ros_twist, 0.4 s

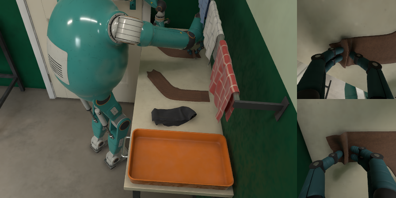R 587 -207 798, 0 1 -100, -71 70 1, 19, tips 0 -18 145, 12 18 146, -12 17 146. L 509 35 798, 1 -1 -100, -24 -97 1, 15, tips 0 16 146, 12 -15 146, -12 -17 146. Base. Camera -581 -950 1760, 50 48 -72, 72 -69 4

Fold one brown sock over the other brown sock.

right_twist: {linear: {x: -0.007, y: 0.008, z: 0.000}, angular: {x: 0.00, y: 0.00, z: 0.00}}
right_gripper: {position: 0.007}
right_thumb: {thumb_x: 0.000, thumb_y: 0.012, thumb_z: 0.001}
right_index: {index_x: 0.000, index_y: -0.011, index_z: 0.002}
right_middle: {middle_x: 0.000, middle_y: -0.013, middle_z: 0.001}
left_twist: {linear: {x: -0.003, y: -0.011, z: 0.000}, angular: {x: 0.00, y: 0.00, z: 0.00}}
left_gripper: {position: 0.001}
left_thumb: {thumb_x: 0.000, thumb_y: -0.014, thumb_z: 0.000}
left_index: {index_x: 0.000, index_y: 0.014, index_z: 0.000}
left_middle: {middle_x: 0.000, middle_y: 0.012, middle_z: 0.000}
cmd_vel: {linear: {x: 0.000, y: 0.000}, angular: {z: 0.000}}
